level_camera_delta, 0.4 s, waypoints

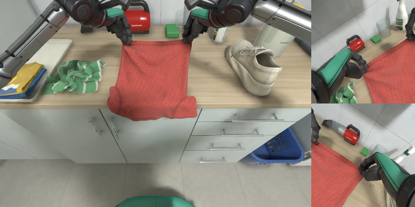R 110 276 484, -22 96 18, -12 -21 97, 0, tips 16 47 122, 24 53 125, 6 53 124, -10 43 56, -22 42 51. L -98 274 482, 24 95 18, -11 21 -97, 0, tips 16 -40 124, 23 -52 125, 8 -53 125, -10 -43 56, -22 -42 51. Base. Head 0 46. Camera 1294, 0 80 61, 100 0 0

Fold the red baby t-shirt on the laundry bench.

R500509509500500500501t501515493i498491496m500492495r500500500l501499501 L500510510500500500500t502479491i498511495m498510495r500500500l500500500 B500500500
